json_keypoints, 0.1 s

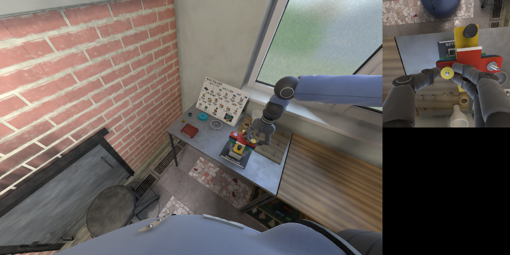R 589 -362 1012, 0 0 -100, 66 75 0, 27, tips 0 -25 176, 15 22 177, -15 27 178. Base. Head 2 50. Camera 133 -6 1669, 64 3 -77, 4 -100 -1
{"arm": {"points": [588.2, -361.6, 1131.7, 573.0, -379.6, 1011.6, 604.0, -344.0, 1011.7], "thumb": [0.0, -25.2, 175.9], "index": [15.2, 22.2, 176.7], "middle": [-15.2, 26.6, 178.4]}, "base": [0.0, 0.0, 0.000], "head": [0.036, 0.873]}

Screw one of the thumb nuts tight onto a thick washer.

{"arm": {"points": [589.7, -362.5, 1131.6, 582.8, -384.3, 1011.5, 597.1, -340.4, 1011.6], "thumb": [0.0, -23.7, 176.4], "index": [15.2, 21.7, 177.7], "middle": [-15.2, 23.6, 178.4]}}
